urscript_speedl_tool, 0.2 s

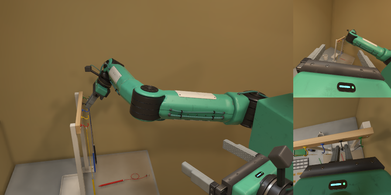R -267 594 1079, -59 80 -10, -17 0 99, 17. L 123 354 424, -60 7 80, 80 1 60, 110. Camera 1895, 0 46 89, 100 0 0

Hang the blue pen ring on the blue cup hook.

speedl(in_tool([0.007, 0.000, -0.019, 0.00, -0.72, 0.00]), a=5) # right
rq_move(233) # right
speedl(in_tool([0.000, 0.000, 0.000, 0.00, 0.00, 0.00]), a=5) # left
rq_move(0) # left
